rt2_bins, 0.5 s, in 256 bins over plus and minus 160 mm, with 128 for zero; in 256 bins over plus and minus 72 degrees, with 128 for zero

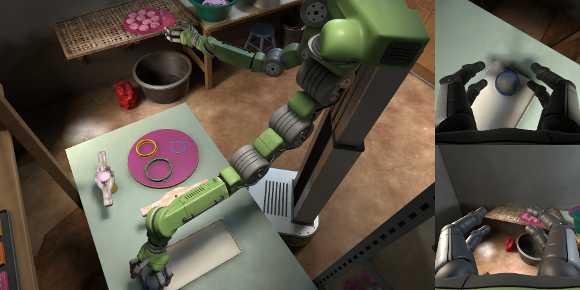R 708 -409 282, 86 -52 0, -52 -86 0, 69, tips 18 -43 147, 18 43 146, -18 42 146, -18 -42 146. L 514 689 82, 18 47 -87, 93 -36 0, 78, tips 18 47 147, 18 -47 147, -18 -46 147, -18 47 147. Base. Camera 264 848 1071, 10 -59 -80, -98 -17 0

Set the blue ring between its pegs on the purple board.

0 128 127 128 128 128 128 113 128 128 128 128 128 128 128 128 128 128 128 128 128 126 108 128 128 129 101 128 127 128 128 130 128 128 129 128 128 127 128 128 128 128
